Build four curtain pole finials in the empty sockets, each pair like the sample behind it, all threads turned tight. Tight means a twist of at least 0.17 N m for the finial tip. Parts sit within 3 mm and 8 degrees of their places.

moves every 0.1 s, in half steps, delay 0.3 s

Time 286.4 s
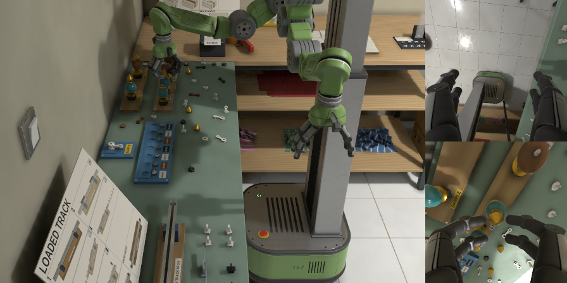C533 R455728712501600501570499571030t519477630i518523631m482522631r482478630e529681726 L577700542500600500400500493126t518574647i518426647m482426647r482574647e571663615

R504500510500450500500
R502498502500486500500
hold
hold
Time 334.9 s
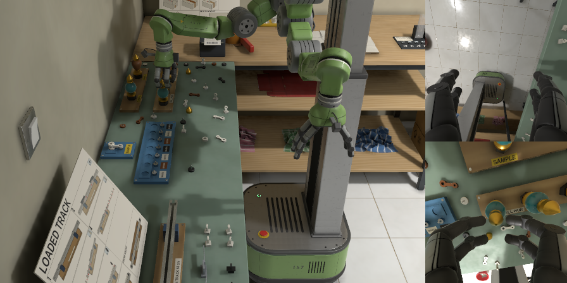C533 R456728693500600501497499600030t518477631i518523631m482522631r482478630e528675719 L577701542500600500400500493126t518574647i518426647m482426647r482574647e571663615

hold
Rt501503500i500497500m500497500r500502500
Rt501506500i500495500m500495500r500505500
Ri500495500m500495500
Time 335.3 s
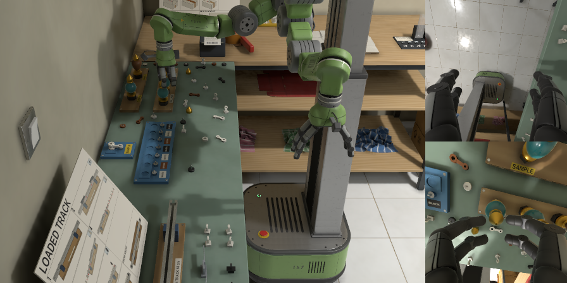C533 R456728694500600501474499597030t518477631i518523631m482522631r482478630e529674719 L577701542500600500400500493126t518574647i518426647m482426647r482574647e571663615

Rt500504500i500495500m500495500r500505500
Rt500502500i500495500m500496500r500504500
Rt500498499i500498499m500498499r500501500
Rt500501498i500495497m500496497r500504498
Rr500503498
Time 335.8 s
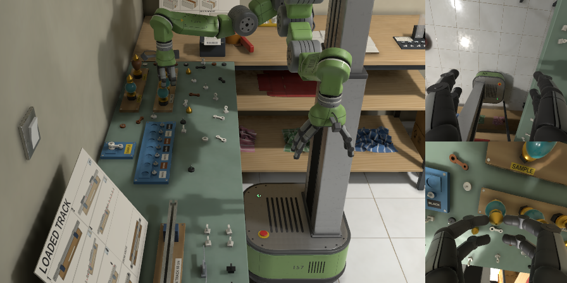C533 R456728694500600501475499597020t519483631i518518631m482517631r482483630e528674719 L577701542500600500400500493126t518574647i518426647m482426647r482574647e571663615

R502500500500508500500t500504499i500494497m500495498r500505498
R502500494500550500500i500494498
R502500486500596500500
R500500482500618500500t500504499i500493498m500498500r500502500
